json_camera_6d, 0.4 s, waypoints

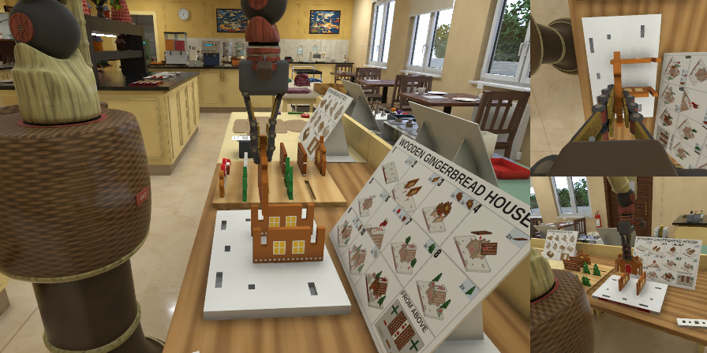R -5 -50 698, -1 93 36, 100 -2 7, 11. Base. Camera 445, 1 -94 -35
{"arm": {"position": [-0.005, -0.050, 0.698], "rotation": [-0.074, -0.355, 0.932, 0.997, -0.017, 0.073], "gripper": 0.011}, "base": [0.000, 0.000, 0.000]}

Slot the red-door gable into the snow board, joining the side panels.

{"arm": {"position": [-0.005, 0.013, 0.720], "rotation": [-0.068, -0.347, 0.935, 0.998, -0.012, 0.069], "gripper": 0.000}, "base": [0.000, 0.000, 0.000]}
